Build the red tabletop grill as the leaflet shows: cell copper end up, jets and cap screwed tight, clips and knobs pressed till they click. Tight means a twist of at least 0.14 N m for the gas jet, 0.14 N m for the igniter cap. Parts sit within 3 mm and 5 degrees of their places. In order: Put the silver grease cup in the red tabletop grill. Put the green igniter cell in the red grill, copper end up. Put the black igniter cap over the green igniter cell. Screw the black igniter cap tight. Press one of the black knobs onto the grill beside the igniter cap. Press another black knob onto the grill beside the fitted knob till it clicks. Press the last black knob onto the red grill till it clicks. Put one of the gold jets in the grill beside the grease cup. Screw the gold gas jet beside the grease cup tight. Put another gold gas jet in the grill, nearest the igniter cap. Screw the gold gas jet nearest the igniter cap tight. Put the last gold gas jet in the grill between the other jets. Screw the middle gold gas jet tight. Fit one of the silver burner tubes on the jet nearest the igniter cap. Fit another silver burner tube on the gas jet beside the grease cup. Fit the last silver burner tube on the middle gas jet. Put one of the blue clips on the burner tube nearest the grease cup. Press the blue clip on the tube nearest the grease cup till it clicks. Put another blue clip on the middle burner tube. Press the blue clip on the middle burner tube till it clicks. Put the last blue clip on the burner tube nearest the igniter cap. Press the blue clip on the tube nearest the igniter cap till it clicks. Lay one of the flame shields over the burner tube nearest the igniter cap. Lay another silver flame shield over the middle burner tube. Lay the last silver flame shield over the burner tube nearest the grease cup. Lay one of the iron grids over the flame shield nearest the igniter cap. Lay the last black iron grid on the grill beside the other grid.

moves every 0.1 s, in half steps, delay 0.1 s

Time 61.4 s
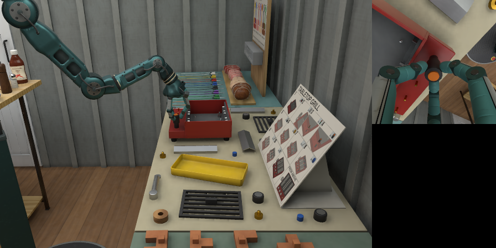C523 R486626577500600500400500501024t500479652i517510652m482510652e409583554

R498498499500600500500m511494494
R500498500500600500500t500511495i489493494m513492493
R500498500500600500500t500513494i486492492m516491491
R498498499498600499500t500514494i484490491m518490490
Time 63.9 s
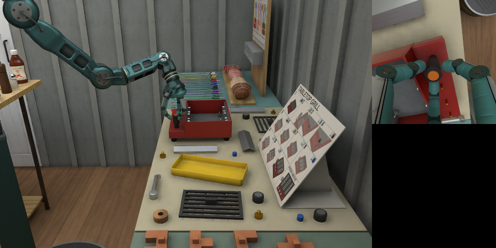C523 R486626578499600500420499560033t500475652i521512652m478512652e414578560

R501500498500400500500
R501500498501400498500t500500501i501501501
R500500500501408498500t500500501
R501500498501444498500
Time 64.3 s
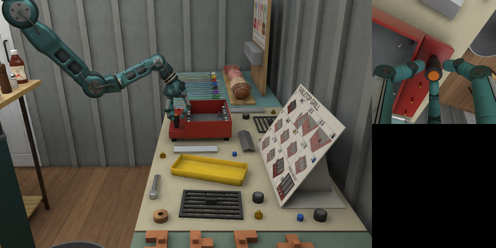C523 R486626577499600500400499501035t500474652i522513652m478513652e409582555

R501500498500480500500
hold
R499500502500500500500
Rt500504500i496498500m502499500
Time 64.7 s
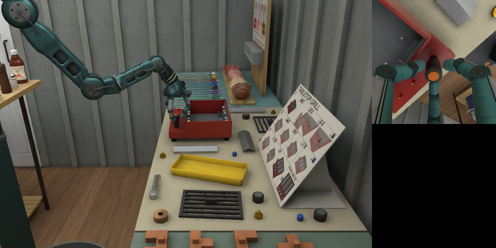C523 R486626577500600500401500485035t500474653i523513653m478513652e409584553

R500500500500502500500t500506500i495497500m504498500
R501500498500508500500
R500500500500518500500t500502499i498499499m501499500
R498502499500534500500t500504498i494496497m505497498
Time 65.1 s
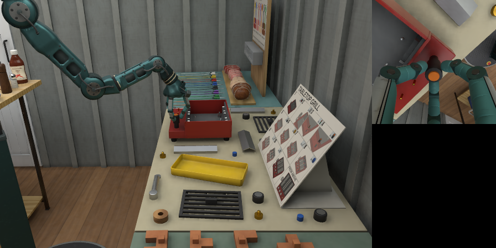C523 R487626577500600500401500488027t500479653i519511653m481511652e409583553

R498502499500562500500t500505497i493496496m506497497
R498500501499586502500t500504498i495497498m504498498
R499500502499598502500t500506497i494497497m506496497
R500500500500600500500t500509497i491495496m509495496
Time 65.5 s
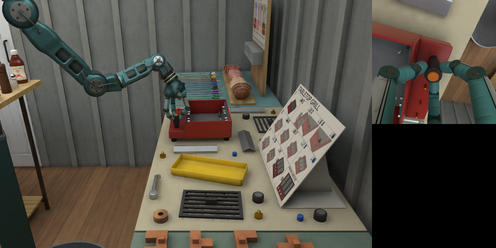C523 R486627577499600500407499536024t500479652i517510652m482510651e410582557

R500500500500600500500t500511495i488493494m512493494
R500498500498600499500t500513494i486491492m514491492
R500498500498600499500t500514494i485491492m516490492
R500498500500600500500m516490491
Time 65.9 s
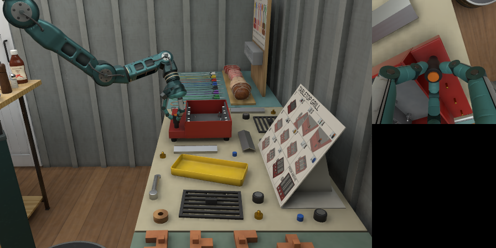C523 R486627577500600500454500589022t500480652i516509651m483510651e418574563

R500498500499594502500i485491492m515491492
R500498500499586502500t500513494i486491492m514491492
R501498498500560500500t500512495i487492493m513491493
R499498498500528500500m513491493
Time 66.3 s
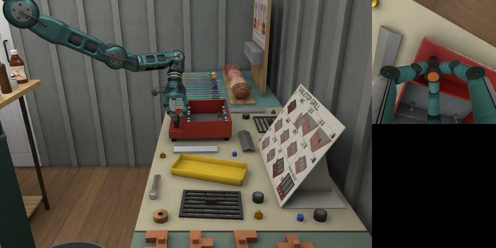C523 R486627578500600500517500599022t500480652i516509651m483510651e429558567

Ri488492494m512492493
Ri488492494m512492493
Rt500510496i489493495m511492494
R499498498500496500500t500505498i495497498m505496498
R499498498500494500500t500499500i500500499m500500501
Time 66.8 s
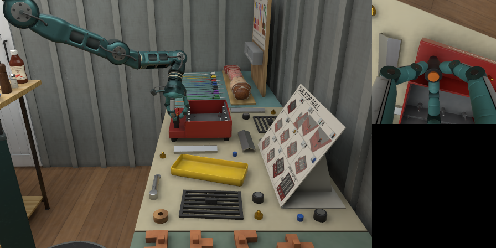C523 R486627577500600500523500597023t500480652i516509652m483510651e432554568

R499500498500486500500t500499500i501500500m499500500
R499500498500474500500t500498500i501501500m499501500
R500500500500450500500t500498500i501501500m498501499
R500502500502422501500t500497500i502501499m498501499
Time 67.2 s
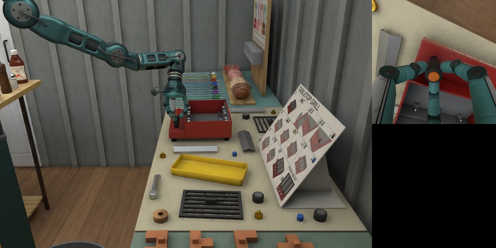C523 R486626577500600500509500600027t500478652i519511652m481511652e428560567

R500502500500404500500
R498500499501400498500i502501500
R498500501501400498500t500499500i502501501m499501501
R498500499500400500500t500499500i502501501
